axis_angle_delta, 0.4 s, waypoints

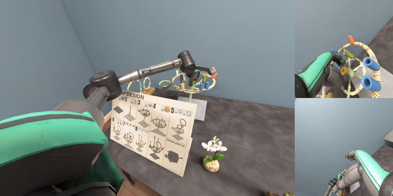R 471 -223 535, 12 99 4, 99 -12 -5, 96, tips 15 -12 123, 21 106 124, 4 106 125, -13 107 122, -28 104 102. L 684 331 201, 17 19 -97, -98 -9 -19, 22, tips 17 -28 124, 23 -63 125, 6 -65 125, -10 -40 61, -21 -39 55. Base. Head 48 28. Camera 152 68 521, 48 66 -57, 73 -67 -15

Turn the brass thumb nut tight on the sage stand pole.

right position: 0.0 0.0 -0.1
left position: 0.0 0.1 0.0; rotation: -0.02 -0.01 -1.00 36.9; gripper: 0.7; thumb: -0.2 -1.2 -0.3; index: 0.0 0.2 0.0; middle: 0.0 0.7 -0.3; ring: 0.0 0.0 -0.3; little: 0.0 0.0 -0.2
base: 0.0 0.0 0.0
head: -0.1 0.0
